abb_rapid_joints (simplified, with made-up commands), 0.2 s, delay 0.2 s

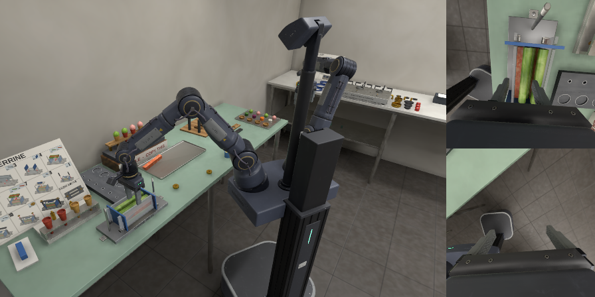R joints 7 5 -11 88 -18 81 -16, 386 -405 315, 0 0 -100, 0 -100 0, 110. L joints 75 21 -3 87 -4 53 43, 154 661 114, 0 0 -100, 88 48 -1, 48. Torso joints 581. Base. Camera -797 742 888, 77 -40 -50, -44 -90 3
T_ROB_R: MoveAbsJ [6.8,5.0,-11.5,88.0,-18.2,81.2,-16.2], v10, fine, tool0;
T_ROB_R: g_MoveTo 110.0;
T_ROB_L: MoveAbsJ [74.8,21.2,-3.0,86.6,-4.3,52.8,43.1], v10, fine, tool0;
T_ROB_L: g_MoveTo 48.4;
Set_torso [580.7];
Set_base [0.0,0.0,0.0];

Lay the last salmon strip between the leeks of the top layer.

T_ROB_L: MoveAbsJ [74.8,22.5,-3.1,87.1,-4.2,51.0,43.1], v40, fine, tool0;
